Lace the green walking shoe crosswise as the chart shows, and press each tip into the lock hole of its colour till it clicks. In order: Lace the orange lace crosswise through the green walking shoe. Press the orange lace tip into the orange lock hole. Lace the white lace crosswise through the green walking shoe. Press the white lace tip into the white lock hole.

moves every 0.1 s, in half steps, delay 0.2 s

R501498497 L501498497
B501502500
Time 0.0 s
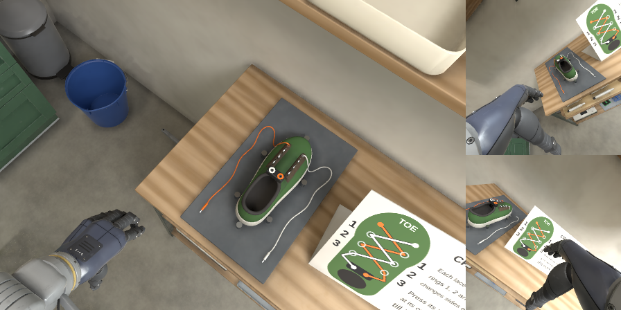C568 R569673225500600500554500584096t515488623i521606624m504606625r487607622l472604602e530688179 L457672268500600500446500416096t515512623i521394624m504394625r487393622l472396602e416687220

B505508499
R499500498 B510517497
B515526496
B519533495
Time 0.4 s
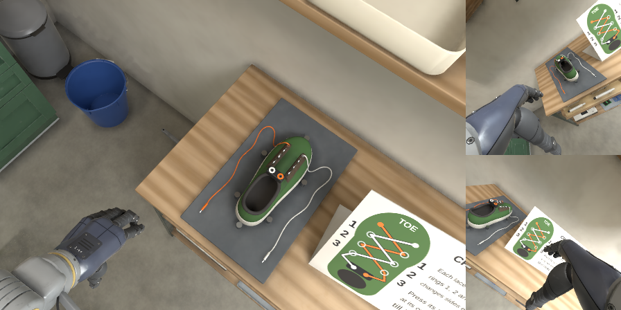C568 R568673227500600500555500584096t515488623i521606624m504606625r487607622l472604602e528688182 L456671271500600500445500416096t515512623i521394624m504394625r487393622l472396602e414687224

B523540494
B526545493
B529550493
B532554492
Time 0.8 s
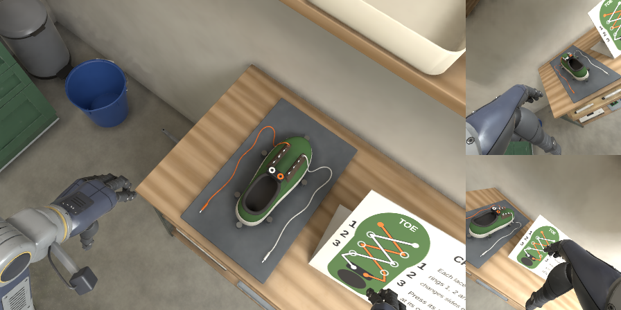C568 R562673242500600500556500583096t515488623i521606624m504606625r487607622l472604602e523688194 L450672287500600500444500417096t515512623i521394624m504394625r487393622l472396602e410687237

B533557492
B534558491
B534558491
B533557491
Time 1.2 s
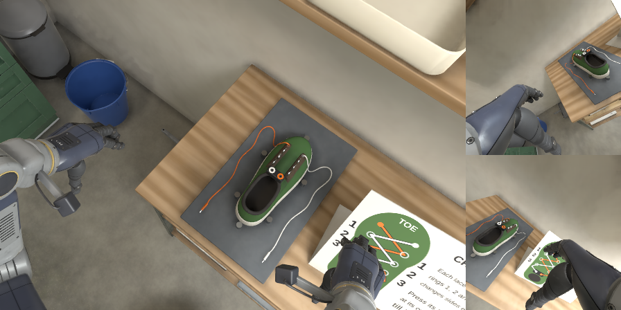C568 R552673266500600500558500582096t515488623i521606624m504606625r487607622l472604602e512688218 L442672313500600500442500419096t515512623i521394624m504394625r487393622l472396602e400687264

B532555492
B530551493
B527547493
B523541494
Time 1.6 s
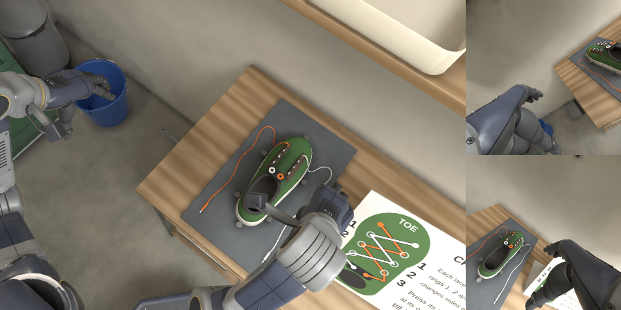C568 R542673293500600500560500580096t515488623i521606624m504606625r487607622l472604602e500688249 L433672343500600500440500420096t515512623i521394624m504394625r487393622l472396602e389687299

B520534495
B516527496
B511520497
B506511498
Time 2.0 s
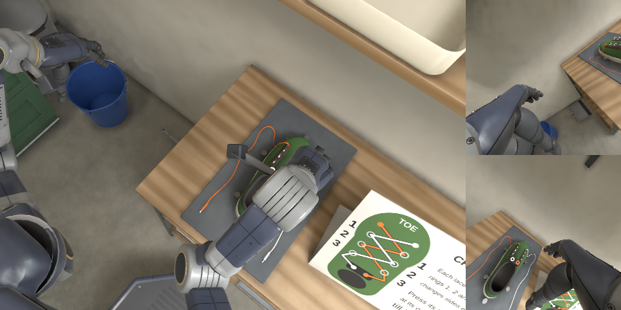C568 R536673307500600499561500579096t515488623i521606624m504606625r487607622l472604602e494688262 L428672359500600500439500421096t515512623i521394624m504394625r487393622l472396602e384687313

hold
hold
hold
hold
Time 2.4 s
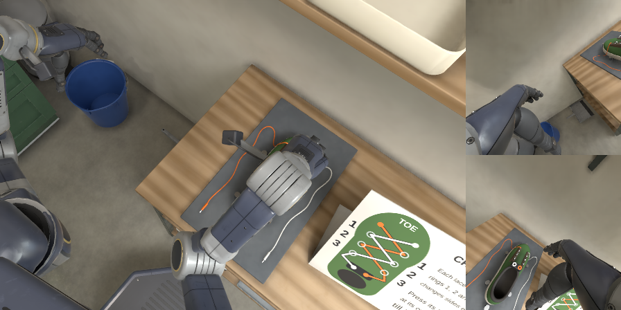C568 R535673310500600500562500579096t515488623i521606624m504606625r487607622l472604602e492688268 L428672363500600500438500421096t515512623i521394624m504394625r487393622l472396602e382687320

hold
hold
hold
hold
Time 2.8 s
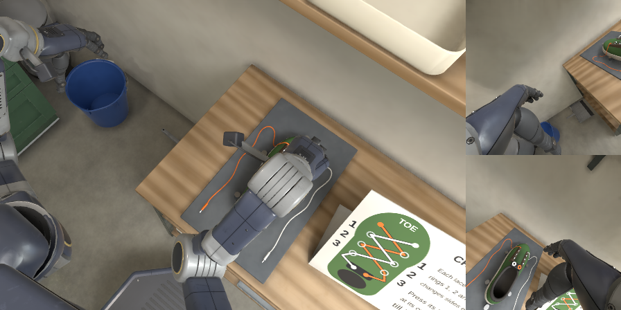C568 R535673311500600499562500579096t515488623i521606624m504606625r487607622l472604602e492688268 L427672364500600500438500421096t515512623i521394624m504394625r487393622l472396602e382687320

hold
R502498499
R508494503503502497500
R518484505508504494500e521506502
